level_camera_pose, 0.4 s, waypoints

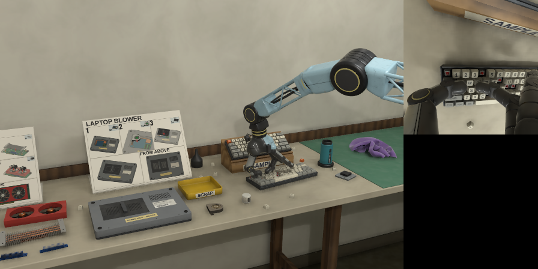R 241 709 1628, 12 99 7, 88 -14 45, 15, tips 0 -20 156, 30 121 161, 0 19 160, -30 122 159. Base. Camera 744, -1 31 95, 100 2 0
R560677657512599507588486545015t500500500i500500500m500500500r500500500 B500500500

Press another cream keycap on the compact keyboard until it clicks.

R561677657512599507588486545018t500496504i500503497m500499499r500503498
